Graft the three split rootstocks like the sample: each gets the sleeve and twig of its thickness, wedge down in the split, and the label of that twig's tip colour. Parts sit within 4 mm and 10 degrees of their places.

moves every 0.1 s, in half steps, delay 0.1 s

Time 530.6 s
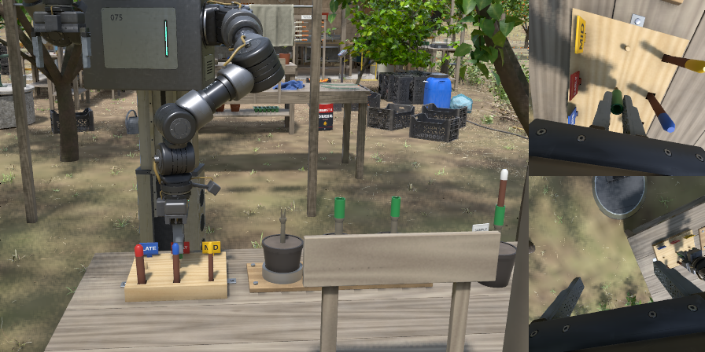C515 R378532611500600500599500486110e327432637 L454629558501600500507500400017e499526581

L590434504e591450520
L602442503e593454526
L602448503e590456533
L603450502e585460536
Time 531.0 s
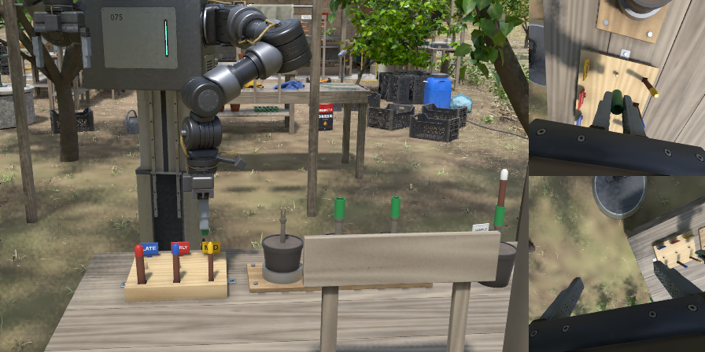C515 R378532611500600500599500486110e327432637 L473614559500600500507500400017e520513586

L602452503e583462543
L602452503e577464545
L603454502e575468546
L602458503e567474549
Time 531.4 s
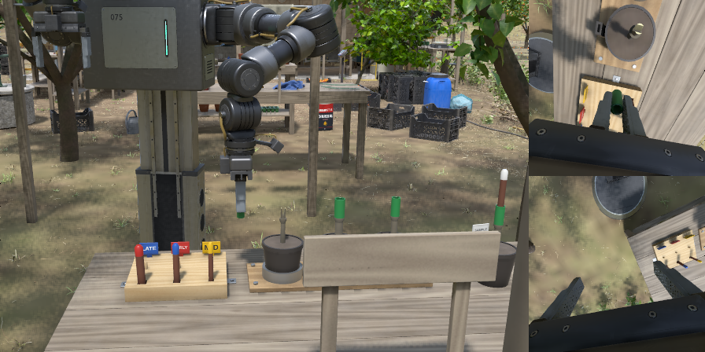C515 R378532611500600500599500486110e327432637 L493604559500600500507500400017e536506595

L594466503e558478545
L574484502e544488536
L547502502e524502520
L522508500e510504508
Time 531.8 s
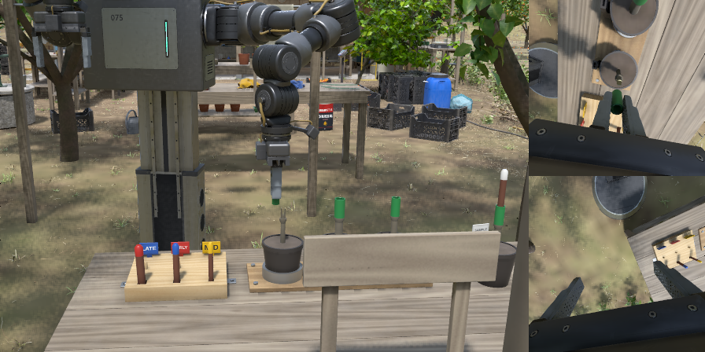C515 R378531611500600500599500486110e327432638 L511599560500600500507500400017e545504602

Le503498501
hold
hold
hold
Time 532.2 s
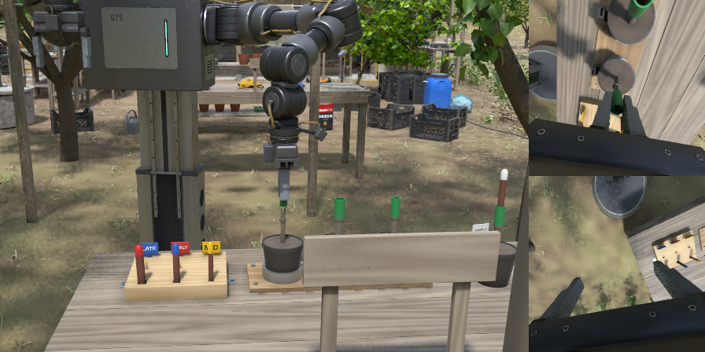C515 R378531611500600500599500486110e327432637 L512600559500600500507500400017e546504602

hold
hold
hold
L498502501
L499506503
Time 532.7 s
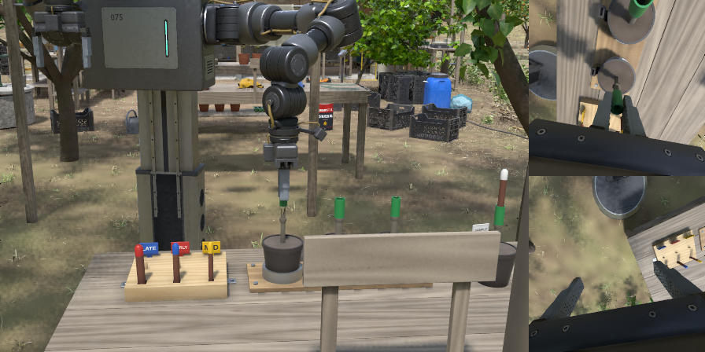C515 R378531611500600500599500486110e327432637 L512600559500600500507500400017e546504602

L499510503
L500512500
L500512500
L500512500
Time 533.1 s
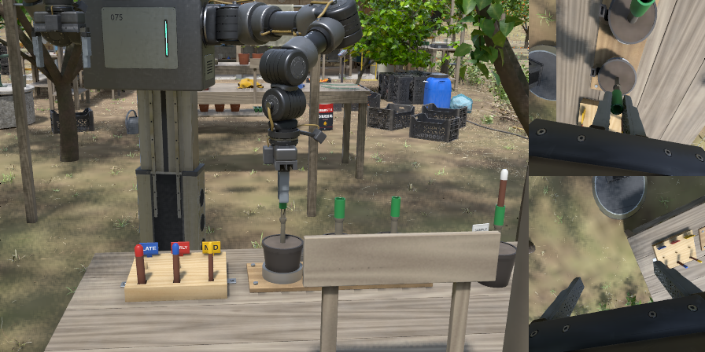C515 R378531611500600500599500486110e327432637 L512602560500600500507500400017e545505602

L500512500
L500512500
L500512500
L500512500
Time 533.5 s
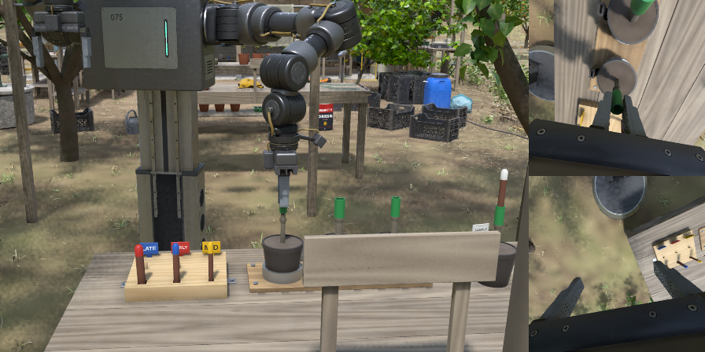C515 R378531611500600500599500486110e327432637 L512604560500600500507500400017e545507602

L500512500
L500512500
L498512501
L498510501
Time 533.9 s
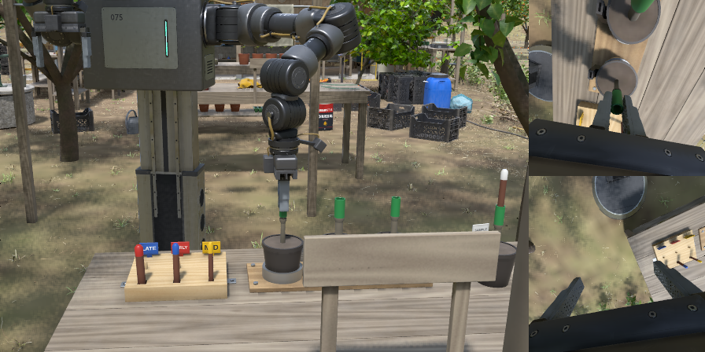C515 R378531611500600500599500486110e327432637 L512607560500600500507500400017e545508601

hold
L500500500
hold
hold
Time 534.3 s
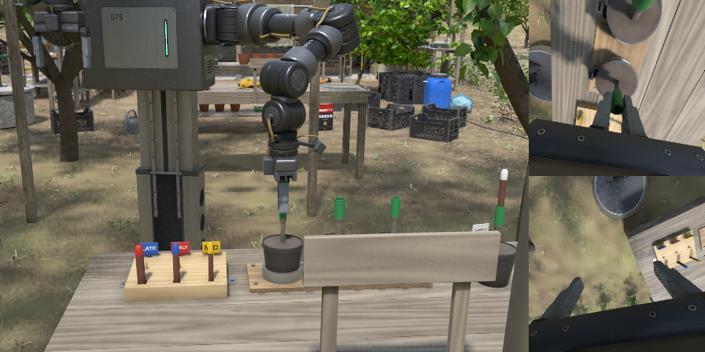C515 R378531611500600500599500486110e327432637 L512607560501600500507500400017e544508601

hold
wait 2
L500500500500500500519
hold
hold
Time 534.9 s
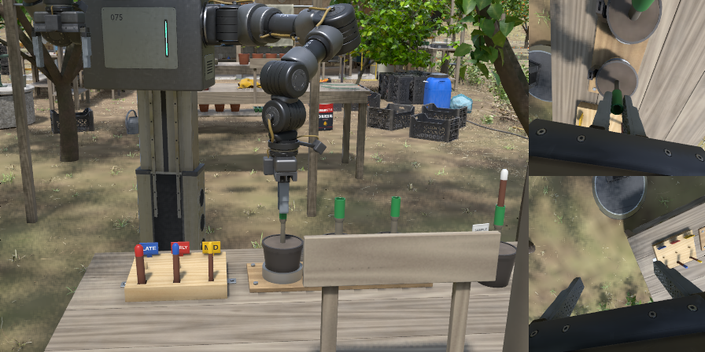C515 R378531611500600500599500486110e327432637 L512607560500600500507500400021e544508601

hold
hold
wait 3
L498476501
L494454499
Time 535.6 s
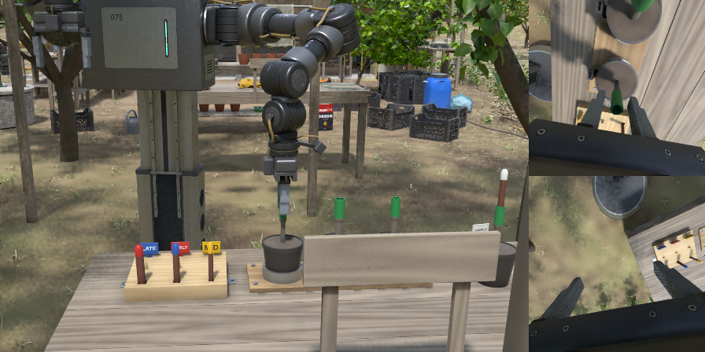C515 R378531611500600500599500486110e327432637 L512607560500600500507500400036e545507601

L476436493
L449436486
L423462475
L404494469
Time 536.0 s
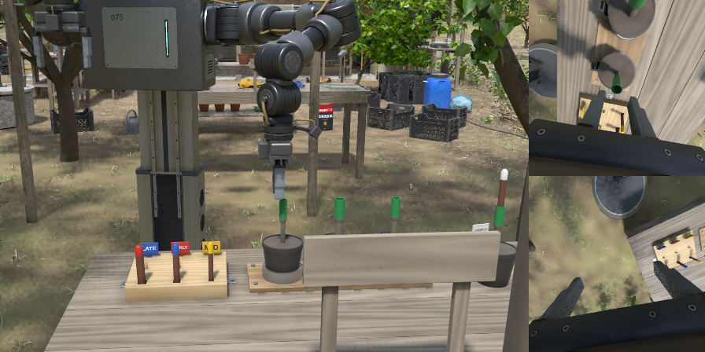C515 R378531611500600500599500486110e327432637 L506595558500600500507500400036e541502598

L398522468500500500500
L398534468e419518446
L404538469497498499500e414520452
L404538469
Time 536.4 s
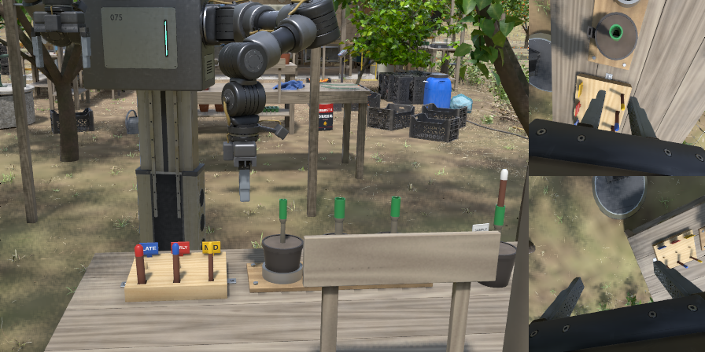C515 R378532611500600500599500486110e327432637 L486600551500600500507500400036e524506587

L402540470
L402542470
L404544469498500501500
L410544472
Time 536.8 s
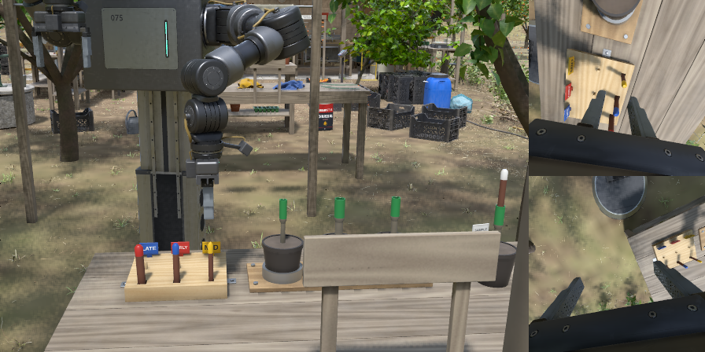C515 R378531611500600500599500486110e327432638 L466608545501600499508499400036e505513580

L432544479497500499500
L454538486
L478524493
hold
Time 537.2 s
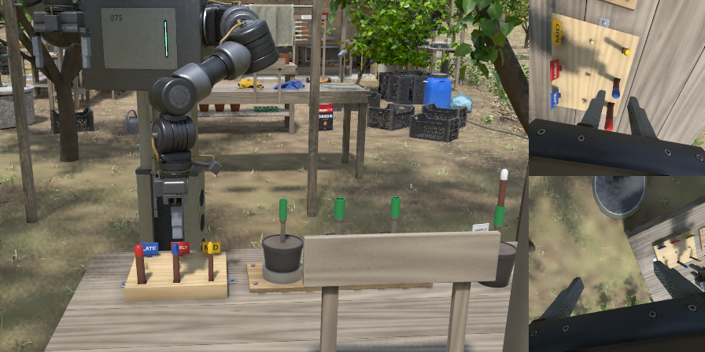C515 R378532611500600500599500486110e327432638 L453616541501600498508498400036e492519579

hold
L500498500
hold
hold
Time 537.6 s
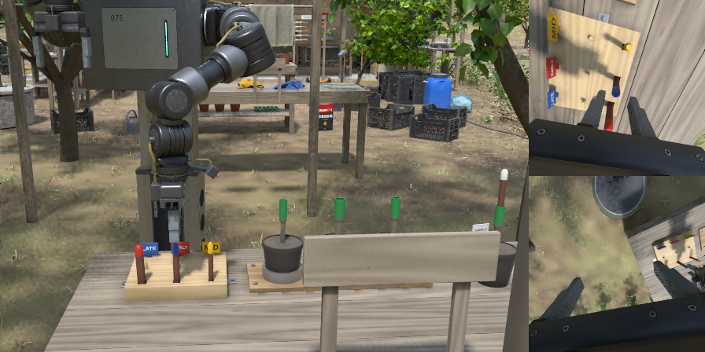C515 R378531611500600500599500486110e327432638 L453617541501600498508498400036e492519579

L500526500
L502554499
L503578501e476548507
L500584500e470552509
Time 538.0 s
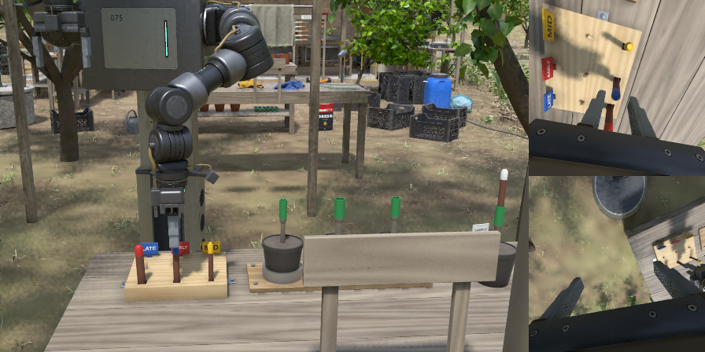C515 R378531611500600500599500486110e327432638 L453623541501600498508498400036e490525579

L500576500
L498558501
L500530500
L501510502498502501500
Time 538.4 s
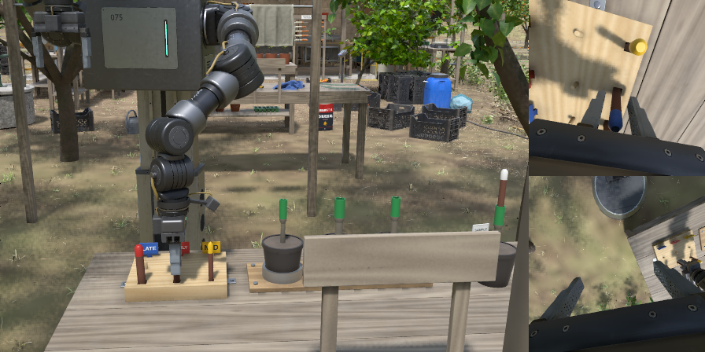C515 R378532611500600500599500486110e327432637 L453637541501600498508498400036e485533581

hold
L500500500500500500475
hold
L498500501
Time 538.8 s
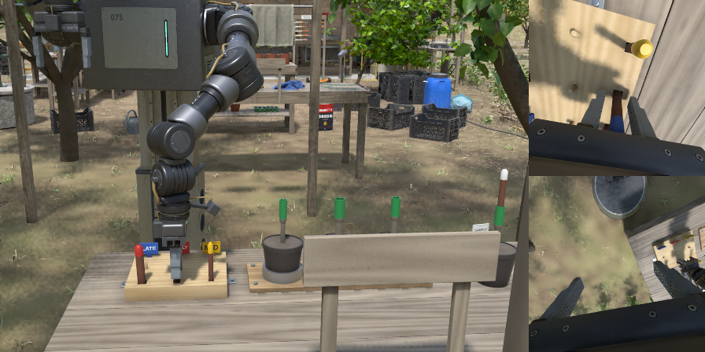C515 R378531611500600500599500486110e327432637 L453638541500600497507497400036e485533581

hold
hold
hold
hold
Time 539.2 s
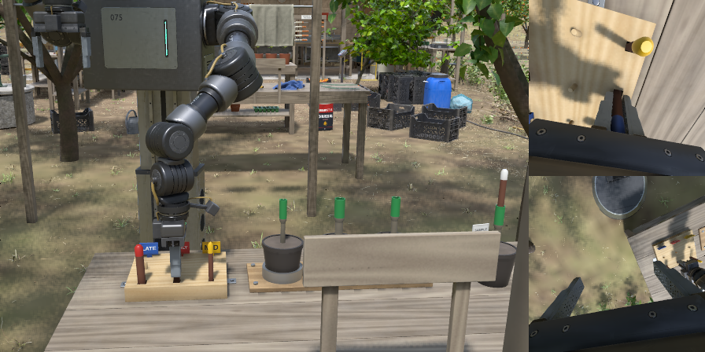C515 R378531611500600500599500486110e327432637 L453638541501600498507498400014e485533581

L500500500500500500496
hold
hold
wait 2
L500474500
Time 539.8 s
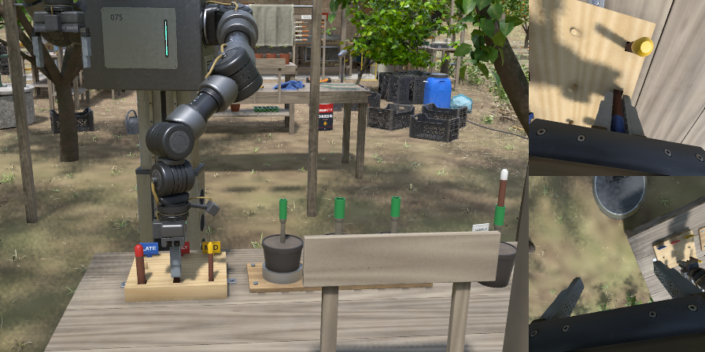C515 R378531611500600500599500486110e327432637 L453638541501600498507498400014e485533581

L500446500500502500500
L503416501500506500500
L507398503500514500500
L515390504500524500500e545416491
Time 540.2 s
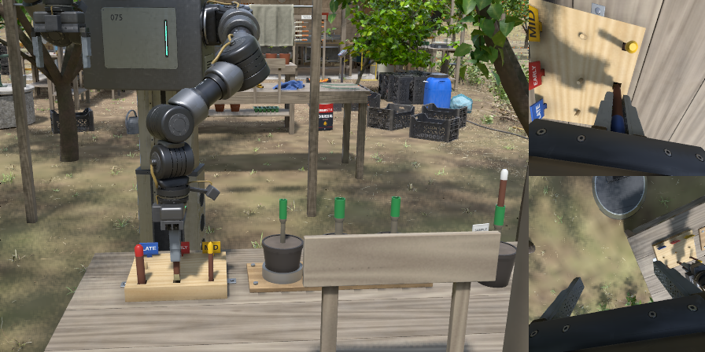C515 R378532611500600500599500486110e327432637 L454623541500600497503497400014e491523579

L529390507502532499500e548414496
L553400510502536499500e564416505
L571412512503536501500
L589432517503536501500
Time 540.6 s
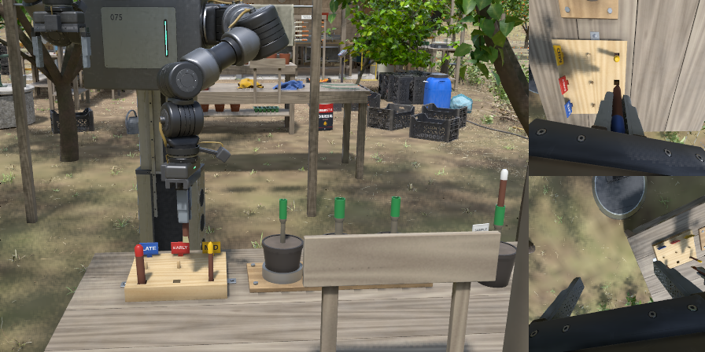C515 R378532611500600500599500486110e327432637 L463603543500600497479497402014e504506580

L601448520502536499500
L607464522502536499500
L610472519502534499500
L613476520502536499500
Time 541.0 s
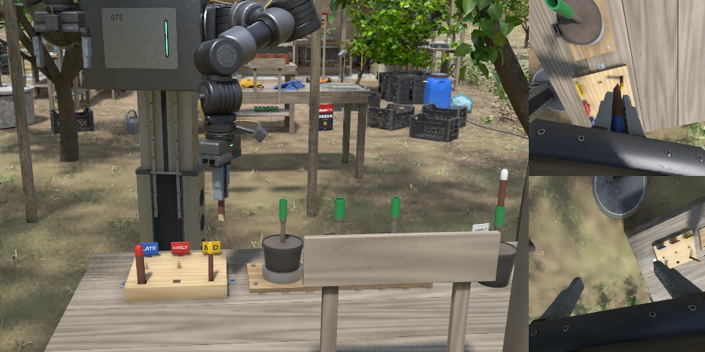C515 R378531611500600500599500486110e327432637 L484594547500600498456498410014e522499587

L612476523500536500500e582474548
L612476523500536500500e575476550
L612476523500536500500e569478552
L614478521502536499500
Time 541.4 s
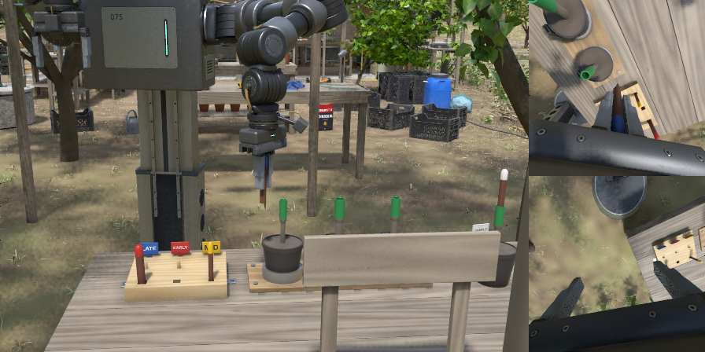C515 R378531611500600500599500486110e327432637 L503590550499600499437498422014e535495594

L614478521502536499500
L611476521502536499500
L611476521499536498500
L611476521499536498500
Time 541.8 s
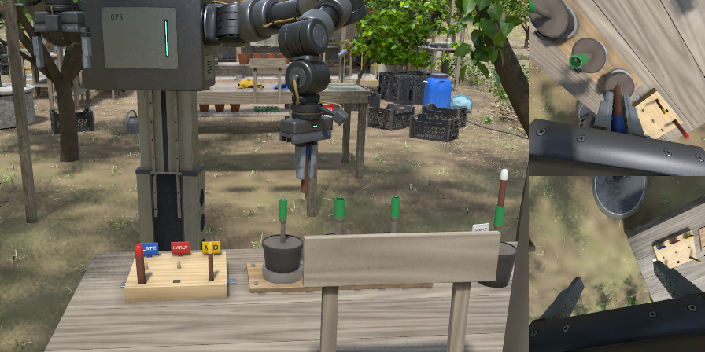C515 R378531611500600500599500486110e327432637 L529585555499600499418499443014e550492608

L611478524502536499500
L612476523502536499500
L613478520502536499500
L613482520499536498500
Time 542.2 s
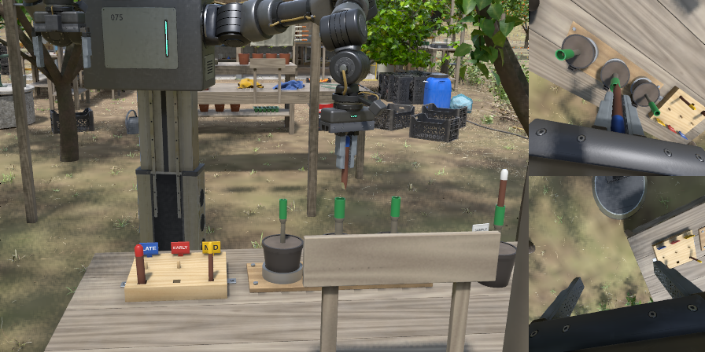C515 R378531611500600500599500486110e327432637 L552581559499600500406499465014e557491617

L611488521499536498500
L607506522501536497500
L595522518502532499500e506528501
L563536510502522499500e504534499
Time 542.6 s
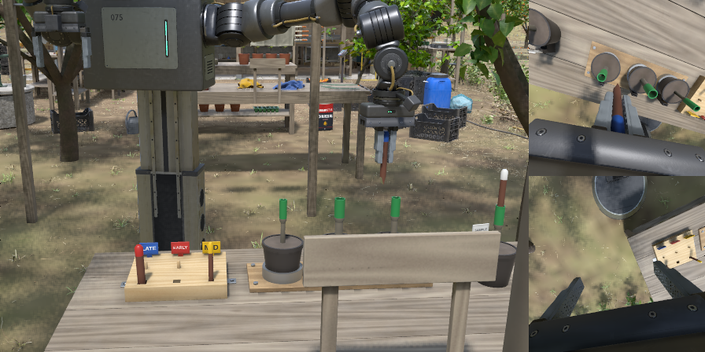C515 R378531611500600500599500486110e327432637 L573581563499600500401499488014e560494620

L531540506e503534498
L508528502499504498500
hold
hold
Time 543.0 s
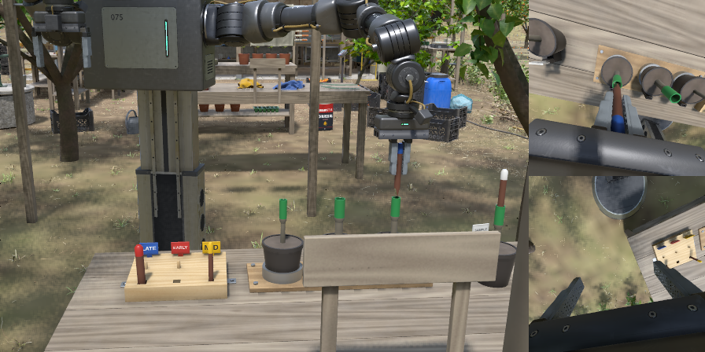C515 R378531611500600500599500486110e327432637 L577587564500600500400500493014e560498620

hold
hold
hold
L501502497
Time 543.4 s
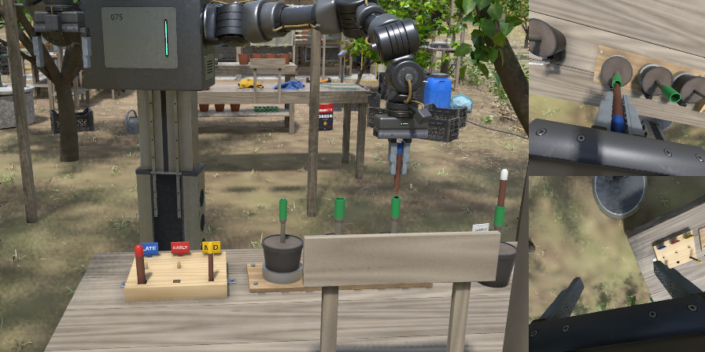C515 R378531611500600500599500486110e327432637 L577587564500600500400500493014e561498620

L501504497
L500508500
L498510501
L498512501
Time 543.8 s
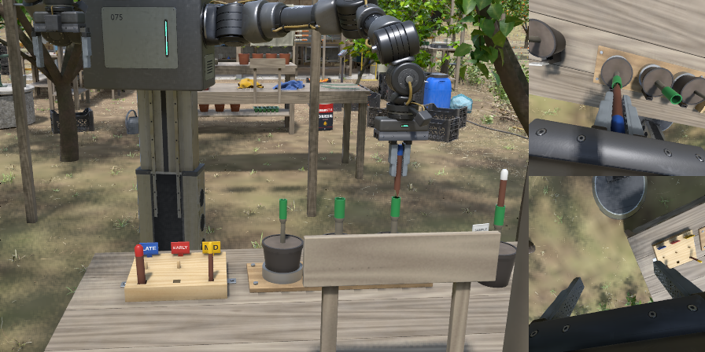C515 R378531611500600500599500486110e327432637 L577588564500600500400500493014e560499620

L500512500
L500512500
L500510500
L500510500
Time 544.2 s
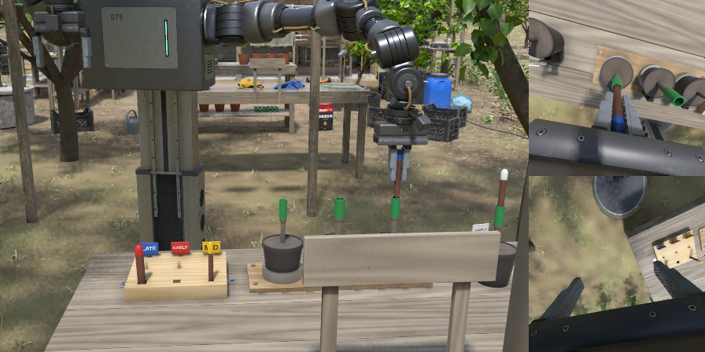C515 R378531611500600500599500486110e327432637 L577591564500600500400500493014e560500619

L500510500
L499510503
L498510501e500512500
L500512500e500516500
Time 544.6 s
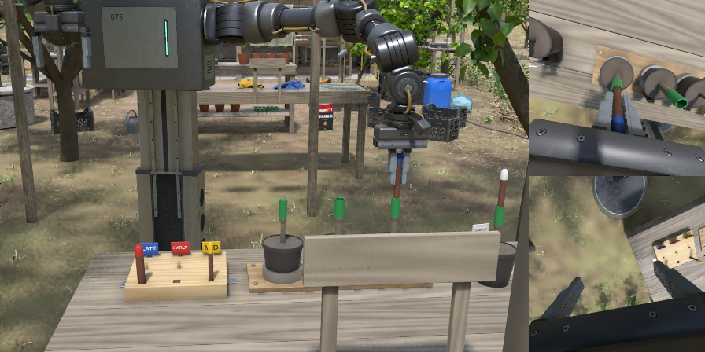C515 R378531611500600500599500486110e327432637 L577593564500600500400500493014e560502619

L501512502e497512499
L500512500
L498510501
L498512501
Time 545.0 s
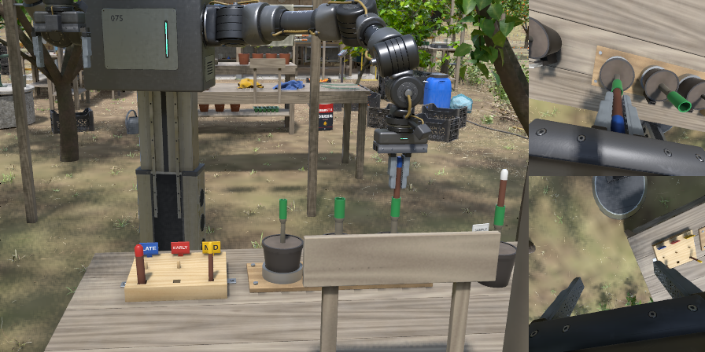C515 R378531611500600500599500486110e327432638 L577595564500600500400500493014e560503619

L500510500
L500510500
L500508500
hold
